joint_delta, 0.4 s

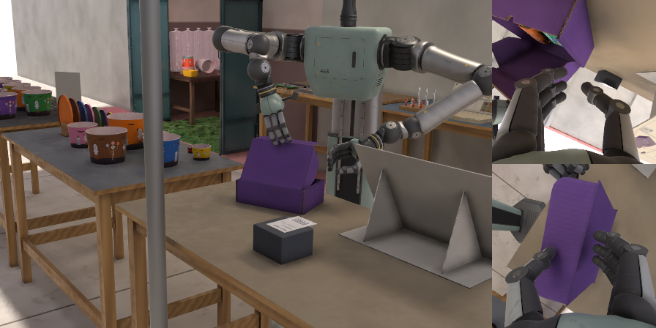R joints 98 22 -96 83 -72 23 137, 563 -16 220, -12 35 -93, 95 30 -1, 60, tips 0 -40 145, 23 38 147, 0 38 147, -23 38 146. L joints 71 69 -120 126 23 -23 -1, 528 157 135, 75 -52 -41, 38 84 -38, 22, tips 0 21 145, 23 -19 146, 0 -19 146, -23 -19 146. Torso joints 781. Base. Camera 2277 806 625, -84 -47 -25, -49 87 1

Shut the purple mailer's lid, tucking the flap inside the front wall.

R498501500501502498500501t500500499i500500500m500500500r500500500 L649421546358095717887501t500500500i500501500m500500500r500500500 T502 B500500500
